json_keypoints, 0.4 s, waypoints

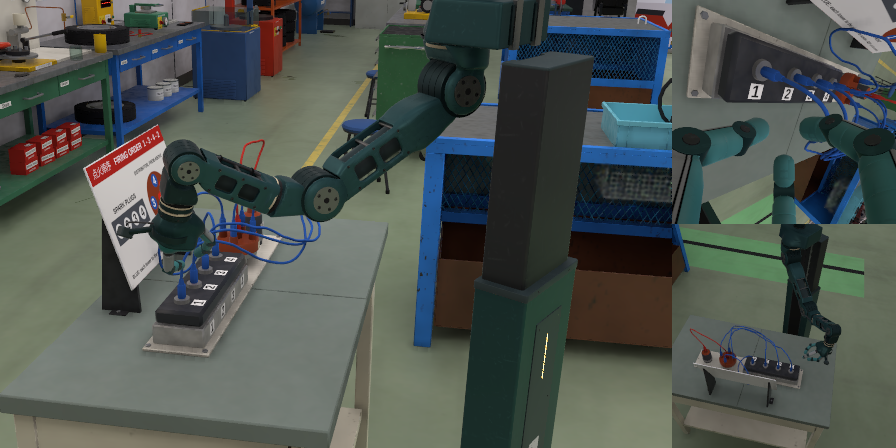R 399 417 1074, 44 -54 -72, 15 -75 65, 30, tips 0 -23 152, 20 12 152, -20 12 152. Base. Camera -705 1374 1659, 57 -74 -34, -79 -62 3
{"arm": {"points": [345.8, 482.0, 1160.5, 394.8, 435.8, 1058.1, 402.2, 398.6, 1090.5], "thumb": [0.0, -22.7, 151.9], "index": [20.3, 11.7, 152.4], "middle": [-20.4, 11.8, 152.5]}, "base": [0.0, 0.0, 0.000]}

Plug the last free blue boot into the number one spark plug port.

{"arm": {"points": [339.8, 485.8, 1172.5, 388.1, 439.1, 1069.8, 395.2, 400.8, 1103.4], "thumb": [0.0, -23.6, 152.2], "index": [20.5, 11.7, 152.3], "middle": [-20.6, 11.7, 152.4]}}
